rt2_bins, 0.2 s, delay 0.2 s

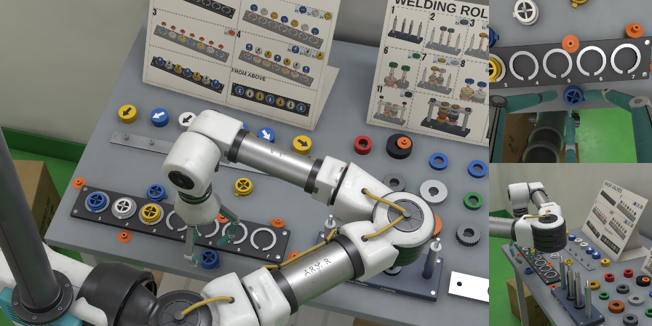R 318 -88 58, 1 0 -100, -42 -91 -1, 46, tips 0 -30 199, 25 15 199, -25 14 199. Base. Camera -313 -524 1468, 49 26 -83, 41 -91 -4

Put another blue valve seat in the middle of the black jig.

0 128 128 128 128 128 128 188 128 128 128 128 128 128 128 128 128 128 128 128
